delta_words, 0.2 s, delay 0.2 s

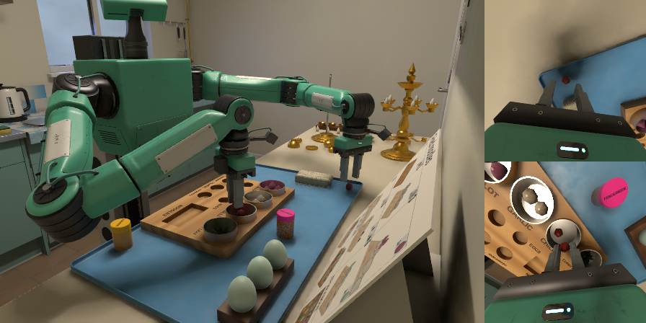R -20 326 692, 0 100 0, 49 0 -87, 20. L 320 350 908, -1 100 0, -87 -1 -49, 39. Camera 401, 0 32 95, 100 1 0

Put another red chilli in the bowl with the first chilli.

R down 27 away 1 cw 1 close 5 L down 19 near 4 tipaway 0
